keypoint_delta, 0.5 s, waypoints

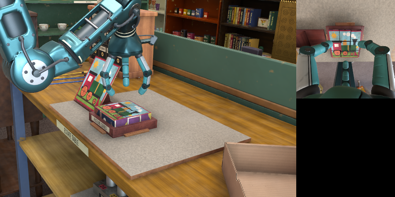R -47 287 922, 5 100 2, 8 2 -100, 76, tips 0 -47 153, 39 23 152, -40 23 152. Base. Camera 406, 1 33 95, 100 -4 0

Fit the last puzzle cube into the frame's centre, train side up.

R456433465522484558530507484t500482500i517510500m483510500 B500500500
